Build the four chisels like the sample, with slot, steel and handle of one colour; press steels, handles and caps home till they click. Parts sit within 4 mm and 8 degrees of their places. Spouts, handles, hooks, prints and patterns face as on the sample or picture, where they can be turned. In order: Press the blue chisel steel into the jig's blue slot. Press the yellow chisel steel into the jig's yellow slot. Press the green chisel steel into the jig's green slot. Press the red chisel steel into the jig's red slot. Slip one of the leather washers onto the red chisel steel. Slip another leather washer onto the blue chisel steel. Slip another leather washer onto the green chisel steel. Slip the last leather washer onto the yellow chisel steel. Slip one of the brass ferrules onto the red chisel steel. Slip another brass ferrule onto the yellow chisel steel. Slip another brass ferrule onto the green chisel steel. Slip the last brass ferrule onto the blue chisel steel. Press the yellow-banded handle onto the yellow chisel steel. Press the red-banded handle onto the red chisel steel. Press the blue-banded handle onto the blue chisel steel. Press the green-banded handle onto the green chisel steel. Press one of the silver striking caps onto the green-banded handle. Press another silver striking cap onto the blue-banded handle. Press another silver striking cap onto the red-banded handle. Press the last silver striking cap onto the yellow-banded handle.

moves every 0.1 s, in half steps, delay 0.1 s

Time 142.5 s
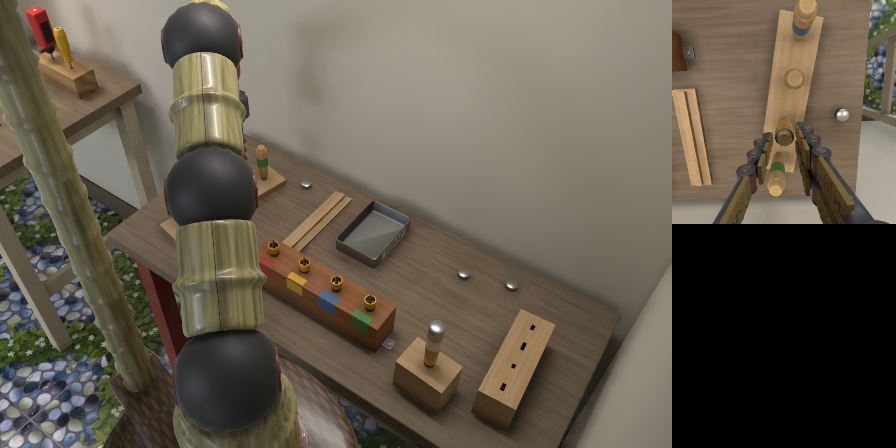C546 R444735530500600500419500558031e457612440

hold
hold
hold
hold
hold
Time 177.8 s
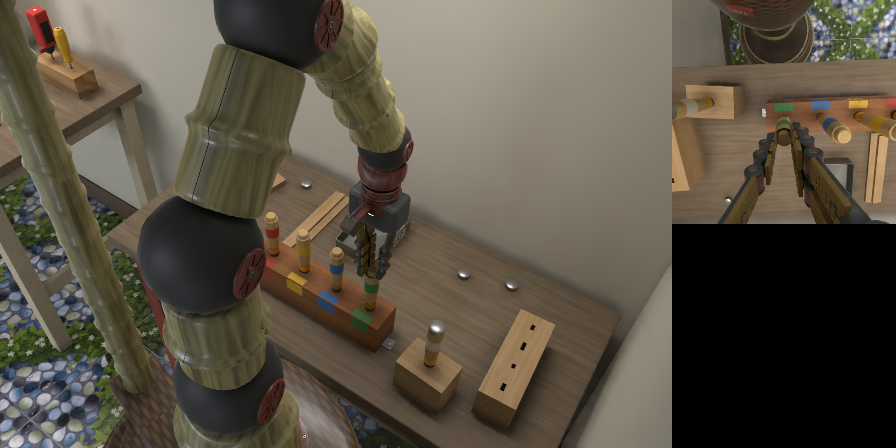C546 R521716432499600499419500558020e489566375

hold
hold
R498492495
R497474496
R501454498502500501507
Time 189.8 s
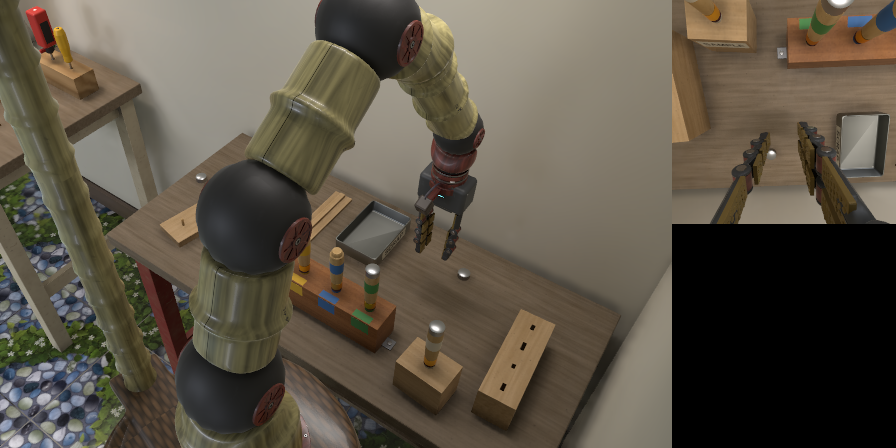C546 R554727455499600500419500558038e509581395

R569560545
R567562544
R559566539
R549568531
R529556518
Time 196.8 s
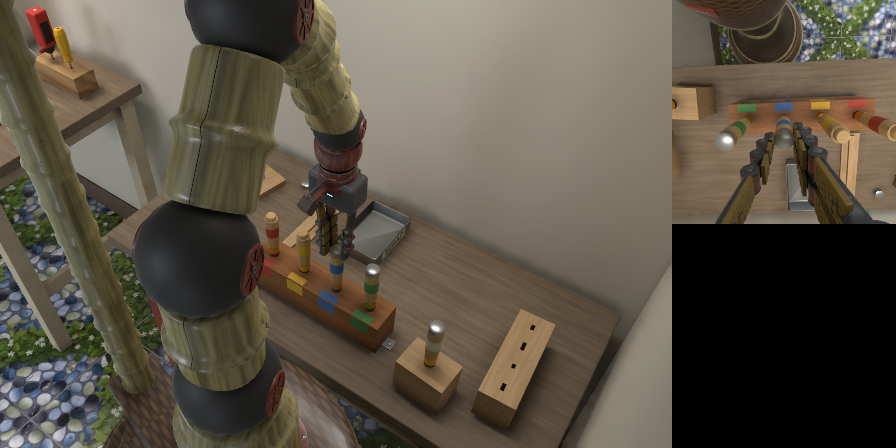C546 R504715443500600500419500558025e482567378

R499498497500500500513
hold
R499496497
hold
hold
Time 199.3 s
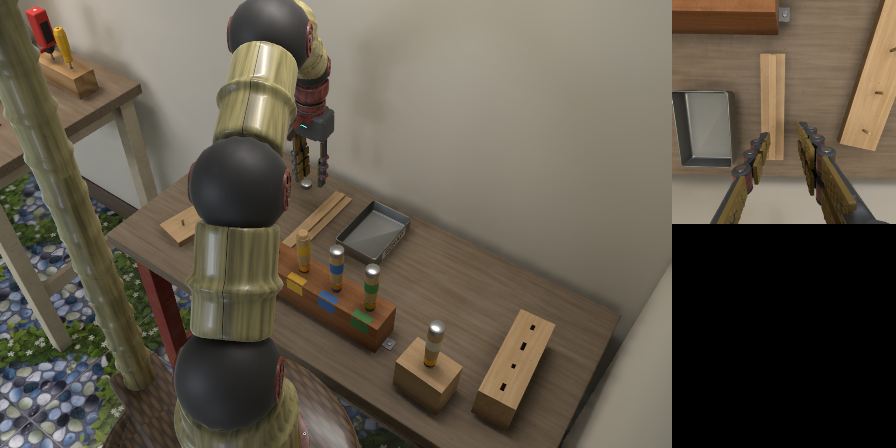C546 R489738522500600499415500553038e480609435

R483552593
R484552584503498499500
R488546560
R494534531504498500500
R499516511
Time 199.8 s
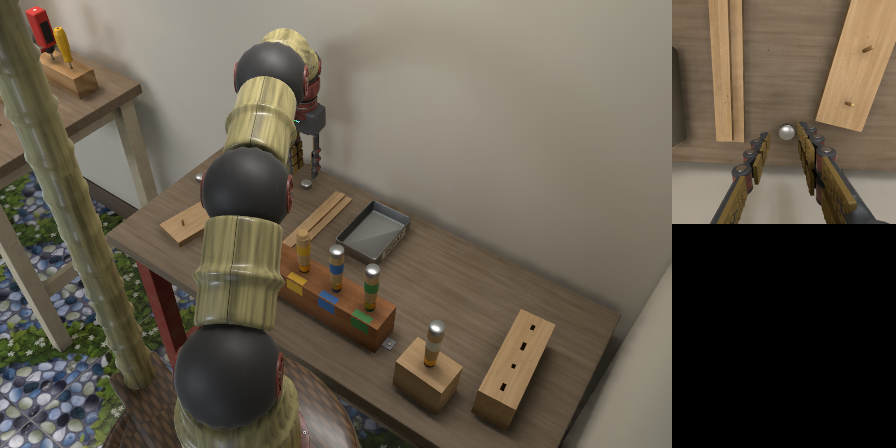C546 R485752541500600499414501551038e479632447

Re503520515
R502496496
hold
R501500498
R499514497500494500500
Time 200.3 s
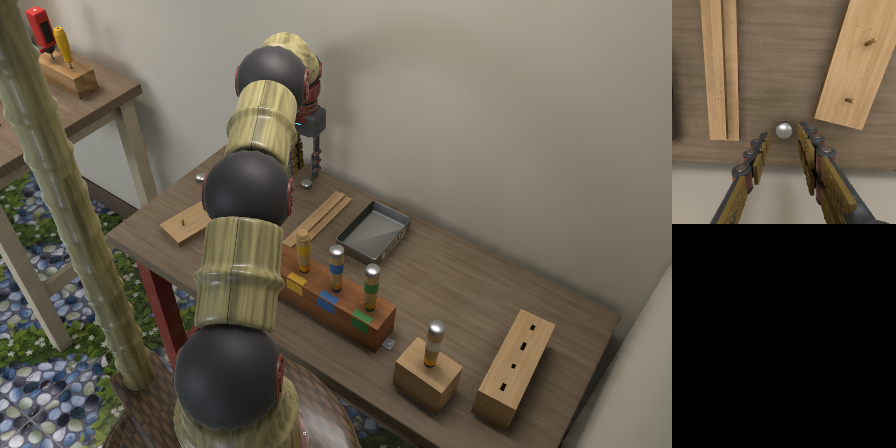C546 R486753542500600500414500551038e479633448

R499526497500490500500
R500534496500488500500
R501530498500490500500
R502522496500494500500
R502512496
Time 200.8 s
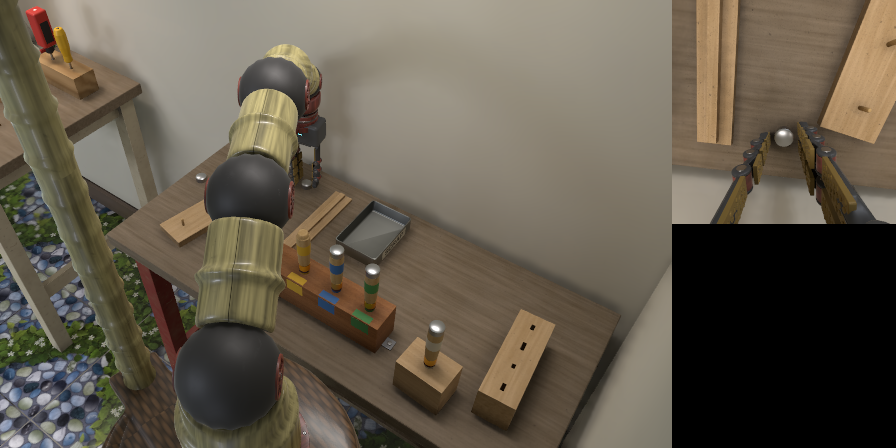C546 R486761542500600500410500544038e479638449

R500504496
hold
hold
R499496497502500501462
hold
R500496496500500500500
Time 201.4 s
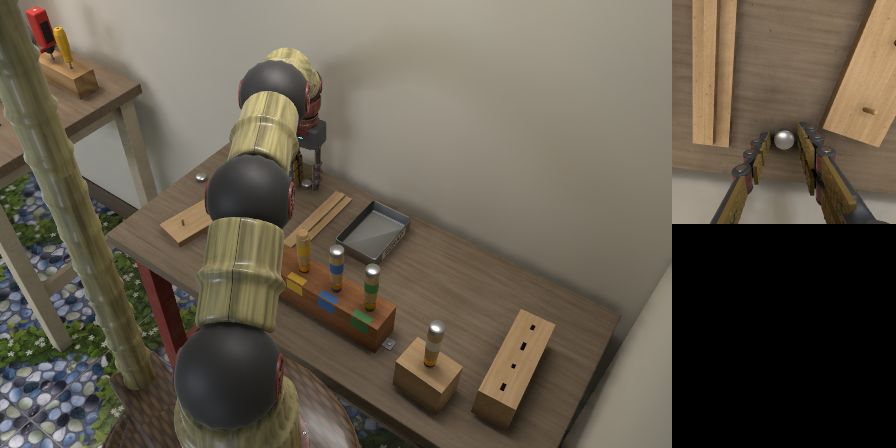C546 R486762542500600500410500543038e479639450

hold
hold
R499494497
hold
hold
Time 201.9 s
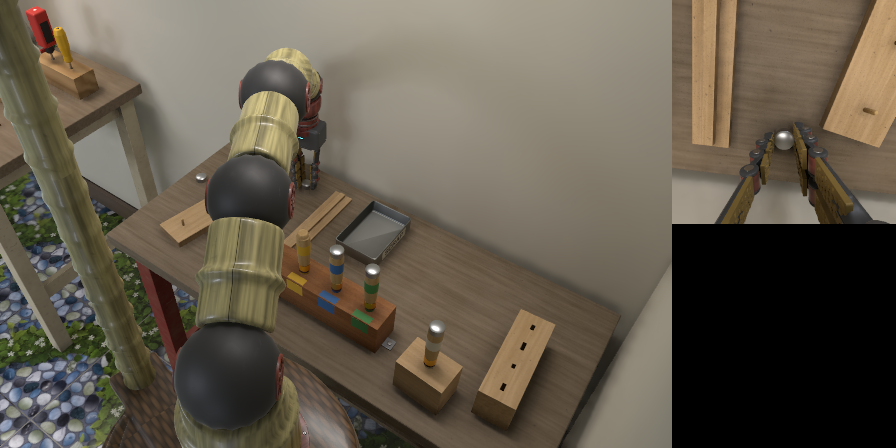C546 R486762542500600500410500543025e479640450

hold
hold
R499474493
R499452486500502500500
R493430467500504500500
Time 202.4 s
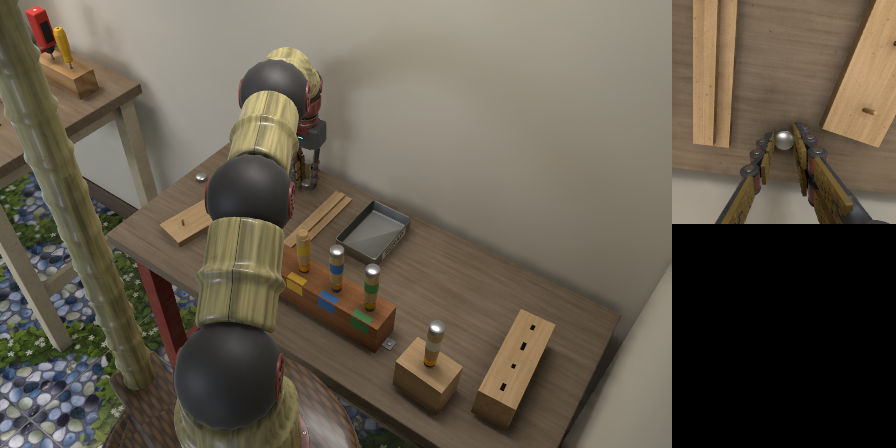C546 R486760541500600500410500543025e479635448

R489424444500506500500
R486424426
R483432413498504499500
R483438411497506501500
R483438413497506501500
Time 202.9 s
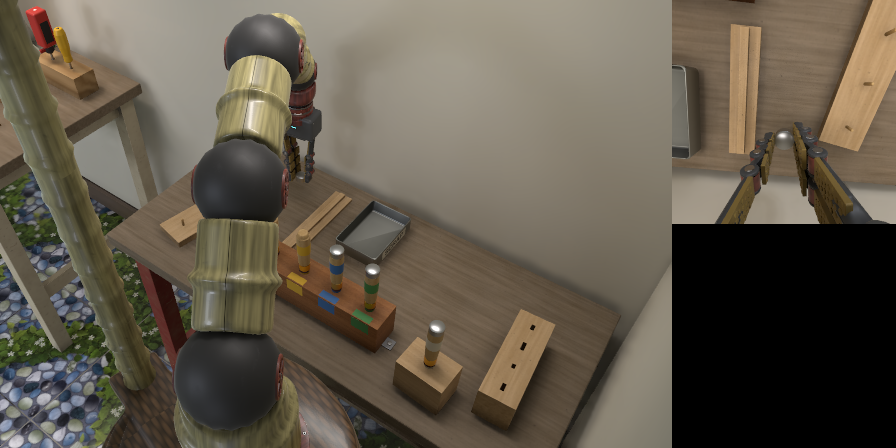C546 R482742524500600501412499547025e477608435

R484438412497506501500
R483436411497506501500
R481436410497506501500
R481438410498504499500
R483438411498504499500
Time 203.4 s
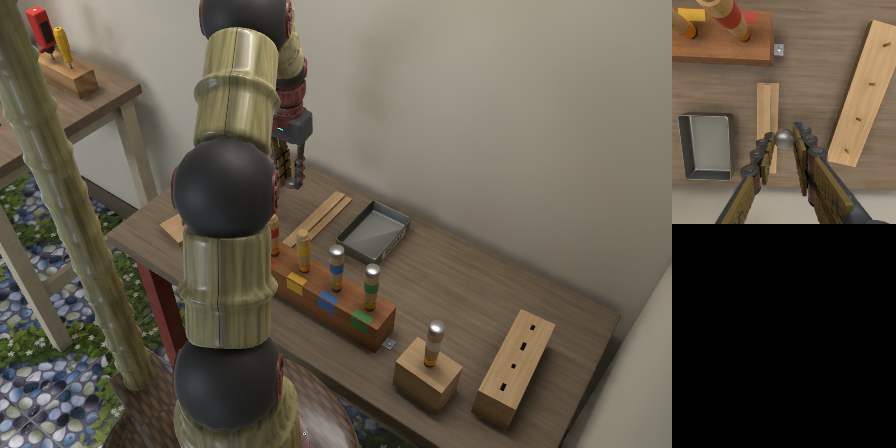C546 R478726501500600501415499552025e474587416

R484438412497506501500
R484438412497506501500
R484440412497506501500
R482442415497506501500
R484452421
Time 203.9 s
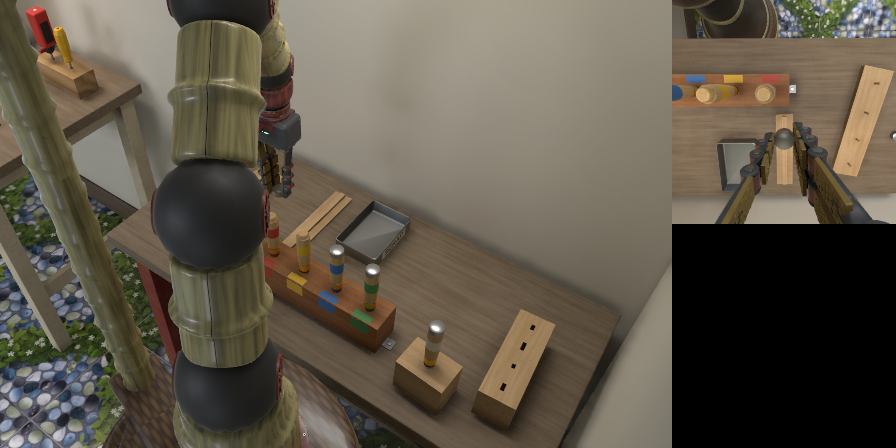C546 R474710478500600501418499557025e472572394

R487472440498502499500
R492492461498502499500
R496502482497502501500
hold
hold
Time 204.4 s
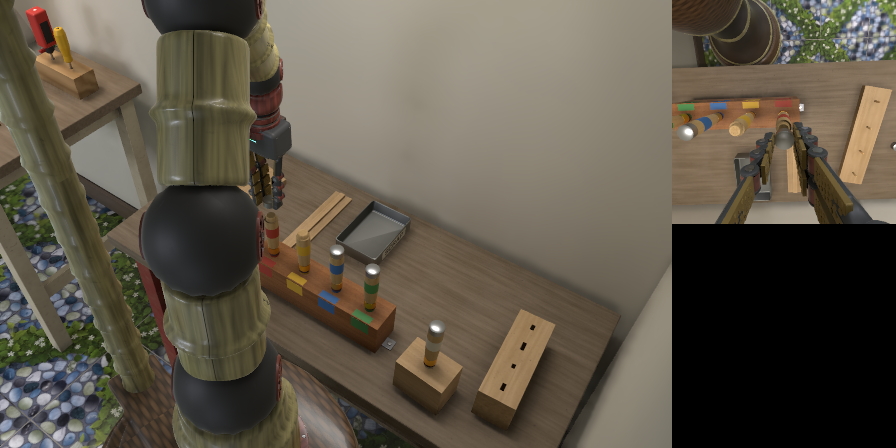C546 R471706467500600500419500558025e471568387

hold
R499494493
hold
R500504496
R499518497
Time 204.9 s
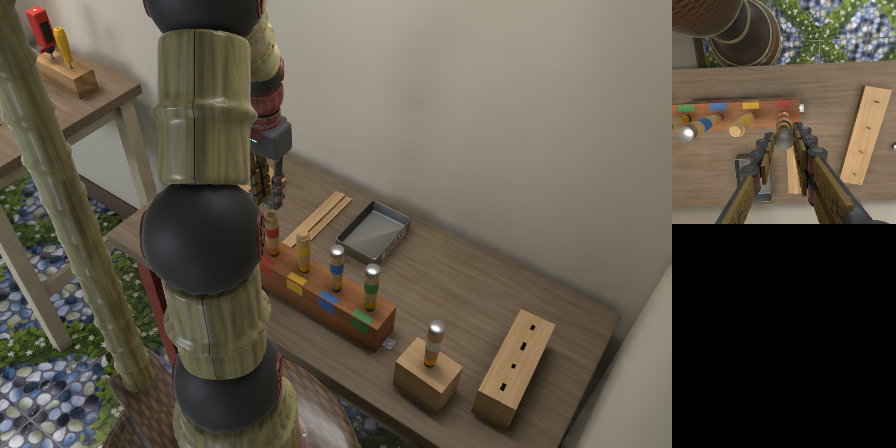C546 R471706467500600500419499558025e471568387

R499526497
R500524496
R500520496
R500514496
R500512496
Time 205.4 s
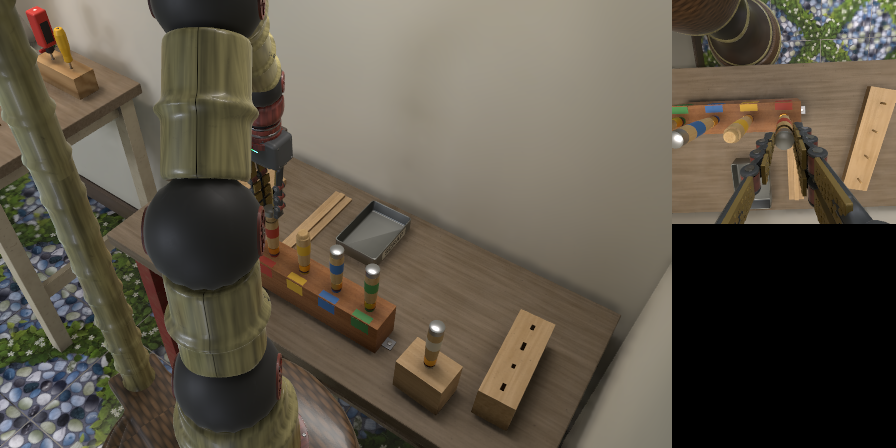C546 R471712467500600500419500558025e471570390

R500512496
R498514495
R498514495
R499514493
hold
